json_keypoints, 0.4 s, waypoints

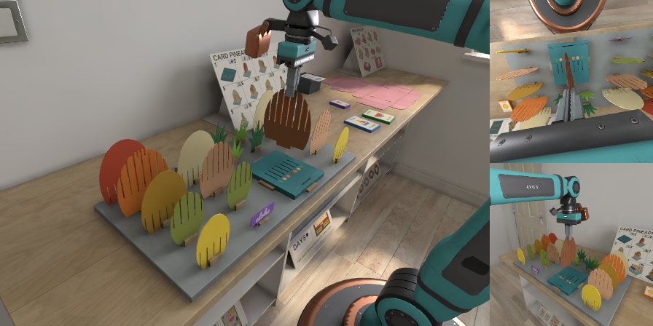R 483 132 270, 0 0 -100, -42 91 0, 2. Camera -91 628 520, 71 -46 -53, -51 -86 6
{"arm": {"points": [482.9, 131.8, 390.0, 487.1, 122.4, 270.0, 477.9, 141.9, 270.1]}}

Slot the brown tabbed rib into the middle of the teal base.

{"arm": {"points": [479.3, 126.4, 327.6, 482.0, 117.1, 207.6, 475.6, 136.3, 207.7]}}
